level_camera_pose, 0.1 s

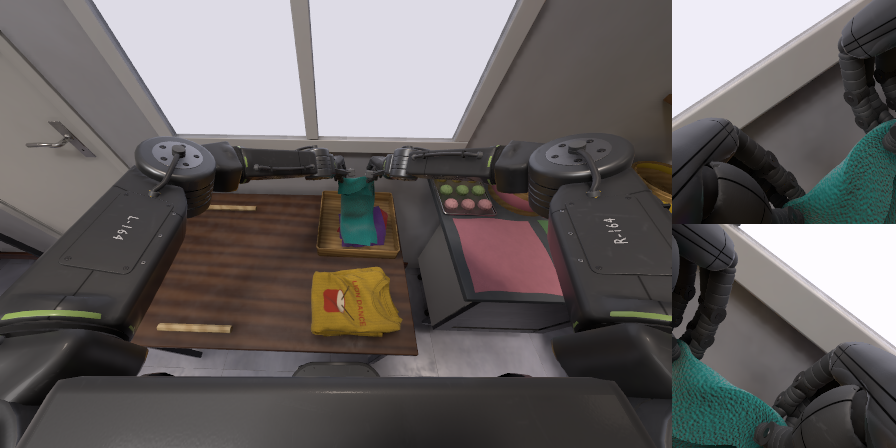R 110 509 550, -19 97 14, -13 -16 98, 1, tips 19 34 103, 17 50 106, 4 46 104, -11 42 102, -23 44 92. L 21 508 552, 25 96 13, -13 16 -98, 2, tips 10 -33 104, 19 -46 106, 4 -48 107, -11 -38 103, -23 -40 92. Base. Head 0 54. Camera 1497, 0 81 59, 100 0 0
R528627387481597514487484598001t500500500i500500500m500500500r500500500l500500500 L505627388525596513487516402002t500500500i500500500m500500500r500500500l500500500 B500500500 E500500

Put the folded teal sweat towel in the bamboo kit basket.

R528634391481598511487486598000t496517493i500486495m500496498 L505634392526596510487514402000t505480492i498513494m500510496 E501500
